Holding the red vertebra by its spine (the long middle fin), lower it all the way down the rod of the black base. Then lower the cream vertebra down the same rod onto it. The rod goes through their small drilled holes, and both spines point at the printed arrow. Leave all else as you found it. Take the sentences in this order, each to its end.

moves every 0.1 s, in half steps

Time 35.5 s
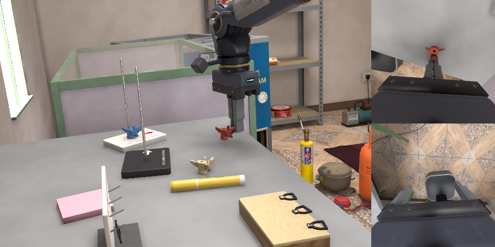C515 R615545453500600500594500533110e676447422 L524569475500600500460500591002e559487408

L511506491500538500500
L507510495500520500500
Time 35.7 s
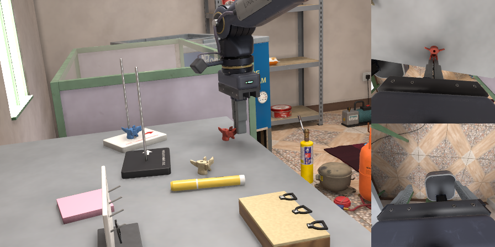C515 R615545453500600500595500533110e676447422 L525570474500600500474500597002e558486407

L504512498500508500500
L504508498
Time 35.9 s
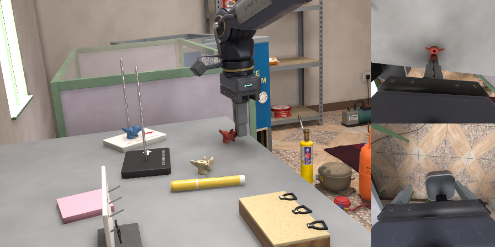C515 R615545453500600500595500533110e676447422 L525572474500600500478500597002e558487407

hold
hold
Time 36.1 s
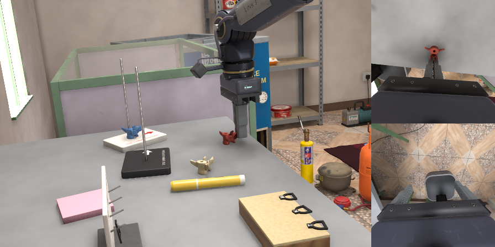C515 R615545453500600500594500533110e676447422 L526572474500600500478500597002e558487407

hold
L502498500500500500526
hold
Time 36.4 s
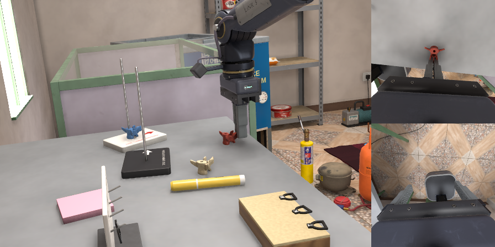C515 R615545453500600500594500533110e676447422 L525572474500600500478500597002e558487407

hold
hold
